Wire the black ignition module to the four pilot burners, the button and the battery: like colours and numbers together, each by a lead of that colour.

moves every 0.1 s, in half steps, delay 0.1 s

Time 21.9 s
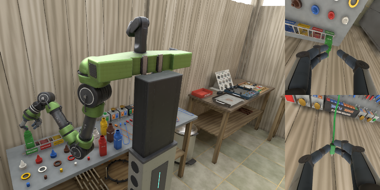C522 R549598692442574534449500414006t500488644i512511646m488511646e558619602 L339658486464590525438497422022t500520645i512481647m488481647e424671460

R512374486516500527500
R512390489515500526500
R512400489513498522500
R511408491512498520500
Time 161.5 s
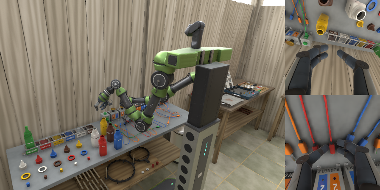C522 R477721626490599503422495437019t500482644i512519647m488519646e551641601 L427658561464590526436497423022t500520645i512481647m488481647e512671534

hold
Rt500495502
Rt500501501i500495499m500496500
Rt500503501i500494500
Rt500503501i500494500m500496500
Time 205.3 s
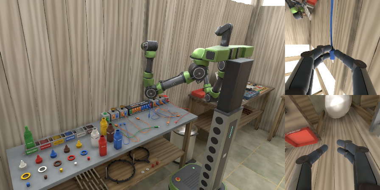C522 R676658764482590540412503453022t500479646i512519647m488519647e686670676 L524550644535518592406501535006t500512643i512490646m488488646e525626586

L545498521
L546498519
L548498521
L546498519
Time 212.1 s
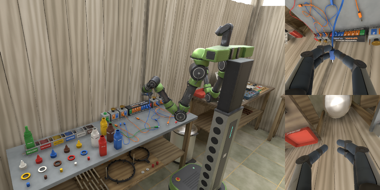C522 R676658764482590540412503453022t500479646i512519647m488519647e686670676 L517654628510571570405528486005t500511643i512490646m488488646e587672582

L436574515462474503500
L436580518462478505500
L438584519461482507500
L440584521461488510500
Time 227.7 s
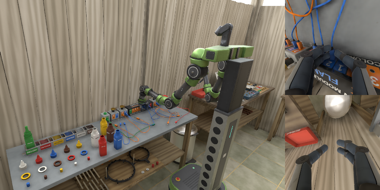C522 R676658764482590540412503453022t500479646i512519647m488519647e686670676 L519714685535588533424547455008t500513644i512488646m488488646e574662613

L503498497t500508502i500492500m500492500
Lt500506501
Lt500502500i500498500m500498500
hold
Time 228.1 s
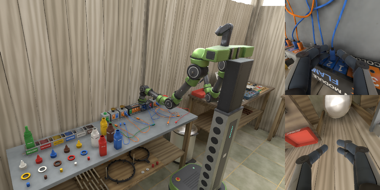C522 R676658764482590540412503453022t500479646i512519647m488519647e686670675 L519714685535588533424547455023t500521645i512481646m488481646e574662613

L499488492
L497470482
L489454463499500502500
L479446440496502505500
L461454417494506508500
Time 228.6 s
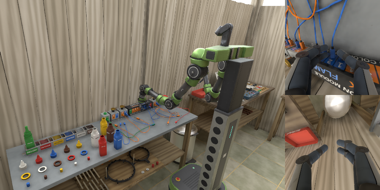C522 R676658764482590540412503453022t500479646i512519647m488519647e686670675 L518709681534588532423546455023t500521645i512481646m488481646e574663610

L441472401491508514500
L426488391489510517500
L419498388489512520500
L417500386489512520500
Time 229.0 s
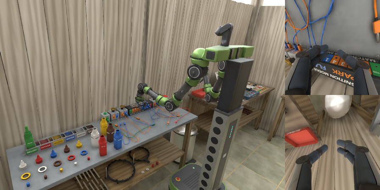C522 R676658764482590540412503453022t500479646i512519647m488519647e686670676 L507704664528592526418537457023t500521645i512481646m488481646e573664604

L415500385489512520500
L417498386489510520500
L417498386491510521500
L418498385491510521500
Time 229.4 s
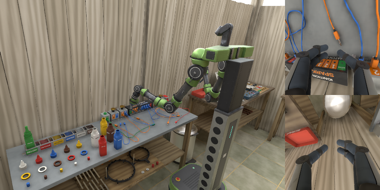C522 R676658764482590540412503453022t500479646i512519647m488519647e686670676 L490704642518597518411523462023t500521645i512481646m488481646e571665598

L418498385491512521500
L423498391491510521500
L432500403492510519500
L445500425493506515500
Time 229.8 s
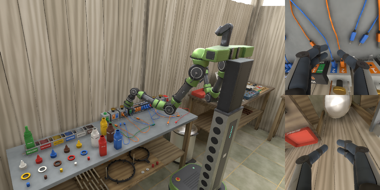C522 R676658764482590540412503453022t500479646i512519647m488519647e686670676 L476704622507599512406511467022t500521645i512481646m488481646e568665593

L463498447496506512500
L480498471
L493498487
hold
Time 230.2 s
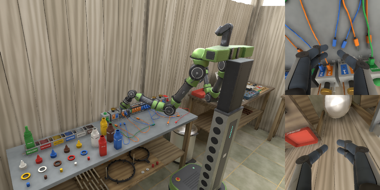C522 R676658764482590540412503453022t500479646i512519647m488519647e686670676 L471704616503599510405506469022t500521645i512481646m488481646e567665591

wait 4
L503498500
hold
hold
L503514500
L504532498
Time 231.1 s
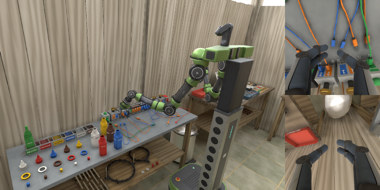C522 R676658764482590540412503453022t500479646i512519647m488519647e686670676 L471704615502599510405505469022t500521645i512481646m488481646e567665591

L506552499498502499500
L504560498
L503560500
L503554500
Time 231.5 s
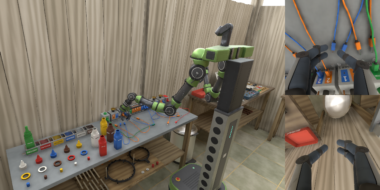C522 R676658764482590540412503453022t500479646i512519647m488519647e686670676 L471713615503600509405506470022t500521645i512481646m488481646e569666590

L501542498
L501534498
L501520498
hold
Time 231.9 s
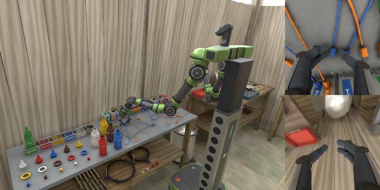C522 R676658764482590540412503453022t500479646i512519647m488519647e686670676 L471721615503600509405506470022t500520645i512481646m488481646e569666590

hold
L504502495t500500501
L503502493500500500500
L505502491
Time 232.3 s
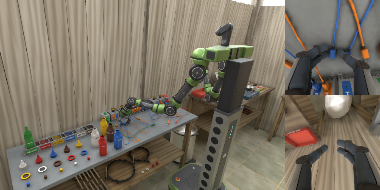C522 R676658764482590540412503453022t500479646i512519647m488519647e686670676 L471721615502600509405505470022t500520645i512481646m488481646e569666590

hold
Lt500501501
hold
hold
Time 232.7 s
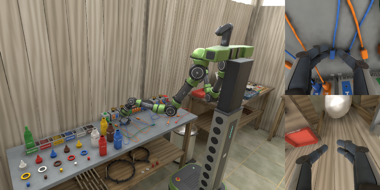C522 R676658764482590540412503453022t500479646i512519647m488519647e686670676 L471721615502600509405505470021t500519646i512481646m488481646e570666590

Lt500495500i500504500m500505500
hold
Lt500494500i500504500m500505500
Lt500495500i500504500m500505500
Lt500495500i500504500m500505500
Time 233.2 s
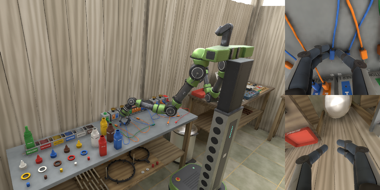C522 R676658764482590540412503453022t500479646i512519647m488519647e686670676 L471721614502600509405505470012t500515646i512485646m488485647e570666590

Lt500500499i500504500m500500499
Lt500500499i500505500m500500499
Li500505500
Lt500499500i500499500m500501500
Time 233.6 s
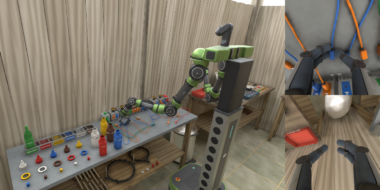C522 R676658764482590540412503453022t500479646i512519647m488519647e686670676 L471721614502600509405505470009t500514645i512489647m488486646e570666590

Lt500489496i500506497m500508497
Lt500480490i500514493m500516494
Lt500474485i500520490m500521490
L503494497
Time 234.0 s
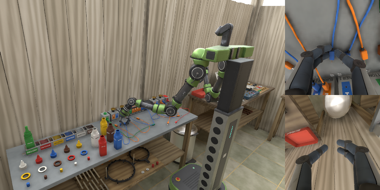C522 R676658764482590540412503453022t500479646i512519647m488519647e686670676 L471721614502600509405505470006t500511644i512490646m488487646e570666590

L503480493t500477487i500519491
L504466488
L505452484
L508452483
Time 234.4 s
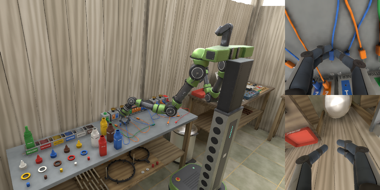C522 R676658764482590540412503453022t500479646i512519647m488519647e686670676 L472718613503600509405505470005t500511643i512490646m488486646e570667589

L507460485
L504474488
L503486493
hold
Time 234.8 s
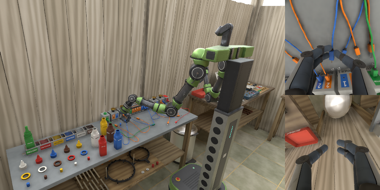C522 R676658764482590540412503453022t500479646i512519647m488519647e686670676 L472712611503600509405505470005t500511643i512490646m488487646e571667589

hold
hold
L499476504499500502500
L496452512
L490418522499498504500
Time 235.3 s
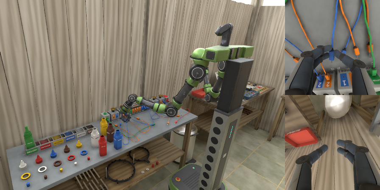C522 R676658764482590540412503453022t500479646i512519647m488519647e686670676 L472710611502600509405505470005t500510643i512490646m488486646e570666589

L489396530499496504500
L485374534499496507500
L487364536499496507500
L489360532501498508500
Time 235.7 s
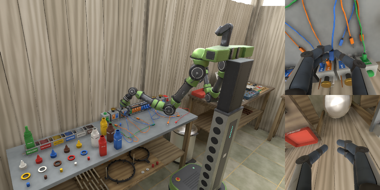C522 R676658764482590540412503453022t500479646i512519647m488519647e686670676 L470692617499600508405501468005t500510643i512490646m488487646e564663593

L493358531502498510500
L495358525504500511500
L498356522506500512500
L499356520507500513500
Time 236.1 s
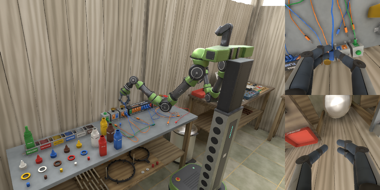C522 R676658764482590540412503453022t500479646i512519647m488519647e686670676 L468664622491599510406495467005t500510643i512490646m488487646e556658597

L502356520509500518500
L503356518510502523500
L507356516511504527500
L509356515513504531500
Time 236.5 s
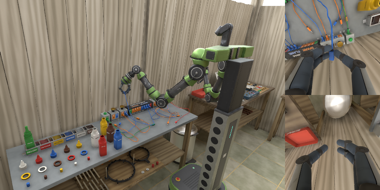C522 R676658764482590540412503453022t500479646i512519647m488519647e686670675 L468642626481597515406487467005t500510643i512490646m488487646e550652601

L510358513515504533500
L511358509515506533500
L513356506514508534500
L514358501514508534500
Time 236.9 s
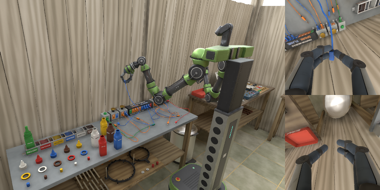C522 R676658764482590540412503453022t500479646i512519647m488519647e686670675 L469617628463590524410471468005t500510643i512490646m488487646e544645604

L517360498512508533500
L517368495512510530500
L517378495510508526500
L514390496508508522500
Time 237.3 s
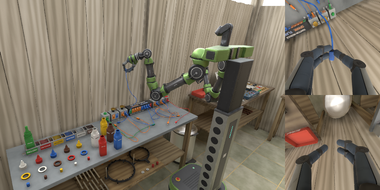C522 R676658764482590540412503453022t500479646i512519647m488519647e686670675 L471590628447578533416455471005t500510643i512490646m488487646e537637606

L511400496506506518500
L510410498504506514500
L508414496504504511500
L507414498502504510500
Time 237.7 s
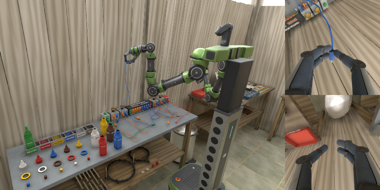C522 R676658764482590540412503453022t500479646i512519647m488519647e686670676 L472575628441572537419449472005t500510643i512490646m488487646e531627608

L507412498504502508500
L507422498
L504440498
L504464498
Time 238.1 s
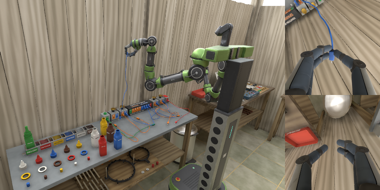C522 R676658764482590540412503453022t500479646i512519647m488519647e686670675 L473559628439569539421446472005t500510643i512490646m488487646e525616609

hold
hold
hold
hold
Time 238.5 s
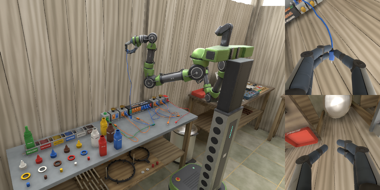C522 R676658764482590540412503453022t500479646i512519647m488519647e686670675 L473558628439569539421446472005t500510643i512490646m488487646e525614609

hold
L500498487499488502500
L498498477499476502500
L495498468500464500500
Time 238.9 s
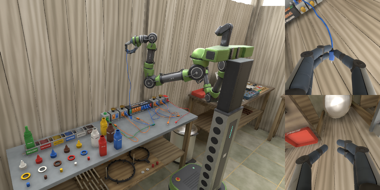C522 R676658764482590540412503453022t500479646i512519647m488519647e686670675 L472558626436569535423445467005t500510643i512490646m488487646e525615611

L495498465500460500500
L496498466500460500500
L497498469499464502500
L499498479499476502500
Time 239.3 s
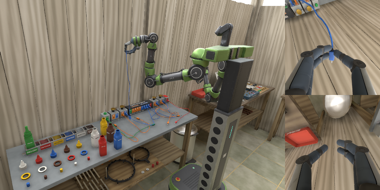C522 R676658764482590540412503453022t500479646i512519647m488519647e686670676 L471558621431569522431446452005t500510643i512490646m488487646e527615615

hold
hold
hold
hold
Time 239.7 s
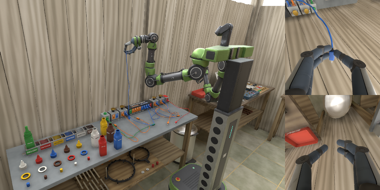C522 R676658764482590540412503453022t500479646i512519647m488519647e686670675 L471558619429568516435445447005t500510643i512490646m488487646e528615616

hold
hold
hold
hold
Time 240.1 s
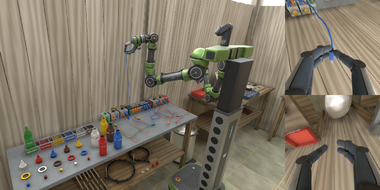C522 R676658764482590540412503453022t500479646i512519647m488519647e686670675 L471558619429568516435445447005t500510643i512490646m488487646e528615616

hold
hold
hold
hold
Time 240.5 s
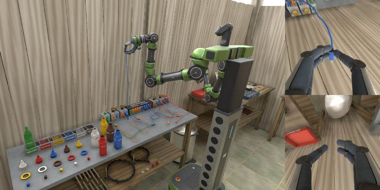C522 R676658764482590540412503453022t500479646i512519647m488519647e686670675 L471558619429568516435445447005t500510643i512490646m488487646e528615616

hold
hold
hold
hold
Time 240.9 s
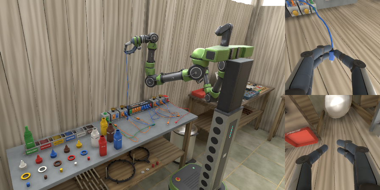C522 R676658764482590540412503453022t500479646i512519647m488519647e686670675 L471558619429568516435445447005t500510643i512490646m488487646e528615616

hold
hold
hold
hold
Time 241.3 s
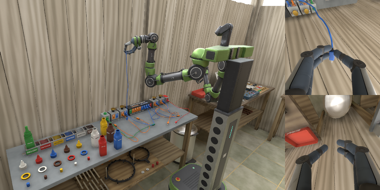C522 R676658764482590540412503453022t500479646i512519647m488519647e686670675 L471558619429568516435445447005t500510643i512490646m488487646e528615616

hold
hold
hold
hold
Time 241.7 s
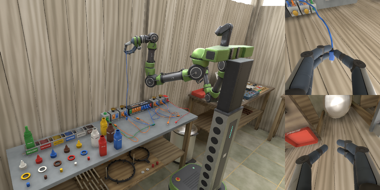C522 R676658764482590540412503453022t500479646i512519647m488519647e686670675 L471558619429568516435445447005t500510643i512490646m488487646e528615616

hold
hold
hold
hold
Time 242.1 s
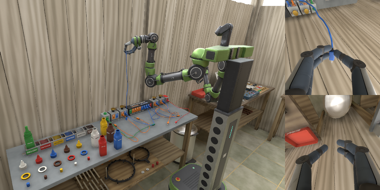C522 R676658764482590540412503453022t500479646i512519647m488519647e686670675 L471558619429568516435445447005t500510643i512490646m488487646e528615616

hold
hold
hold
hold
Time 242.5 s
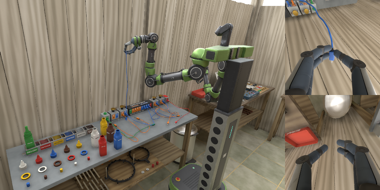C522 R676658764482590540412503453022t500479646i512519647m488519647e686670675 L471558619429568516435445447005t500510643i512490646m488487646e528615616

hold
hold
L501520498498498499500
L501544498497496495500
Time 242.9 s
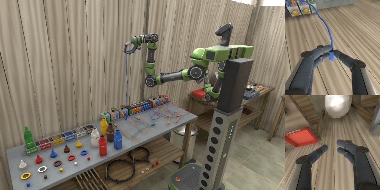C522 R676658764482590540412503453022t500479646i512519647m488519647e686670675 L471558619429568516435445447005t500510643i512490646m488487646e528615616

L505572494493494492500
L513588487491492492500
L527598473488490490500
L543602460486488489500
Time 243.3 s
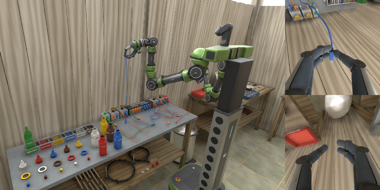C522 R676658764482590540412503453022t500479646i512519647m488519647e686670676 L471571618431572510435445447005t500510643i512490646m488487646e534627615

L556604450484486487500
L564606449484486487500
L568606457483486486500
L572606465483486483500
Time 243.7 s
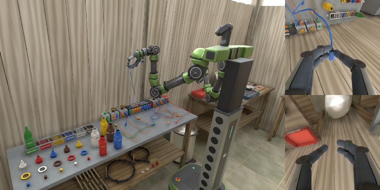C522 R676658764482590540412503453022t500479646i512519647m488519647e686670676 L481589610436577498435445447005t500510643i512490646m488487646e544642612

L574608478481484482500
L578608489480484484500
L578608502480486484500
L577608513481488482500
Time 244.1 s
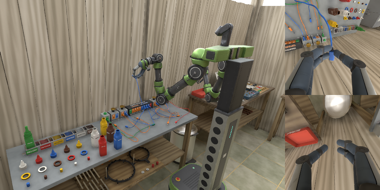C522 R676658764482590540412503453022t500479646i512519647m488519647e686670676 L494609606444582484435445447005t500510643i512490646m488487646e561657610

L575606528484494482500
L573604541487502484500
L570600554490510484500
L565598563493516484500
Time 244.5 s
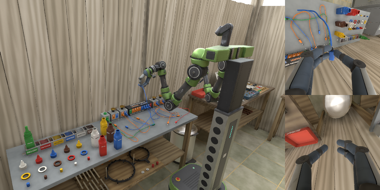C522 R676658764482590540412503453022t500479646i512519647m488519647e686670676 L507628611453584474431447451005t500510643i512490646m488487646e579666605

L561594570497520485500
L556594577501522486500
L548592580505522484500
L543592584512520482500
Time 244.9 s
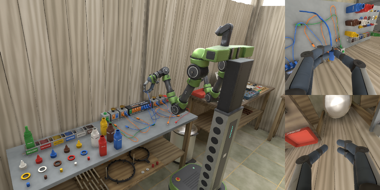C522 R676658764482590540412503453022t500479646i512519647m488519647e686670676 L519647626458588479420453462005t500510643i512490646m488487646e591671600

L533590586516518480500
L526590588522516476500
L518590586524510473500
L510590580525504469500
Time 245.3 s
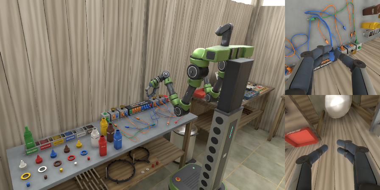C522 R676658764482590540412503453022t500479646i512519647m488519647e686670676 L524661640467594490412466466005t500510643i512490646m488487646e594672598

L502586571523496465500
L495582560521492461500
L490576554520488462500
L488574547519486461500
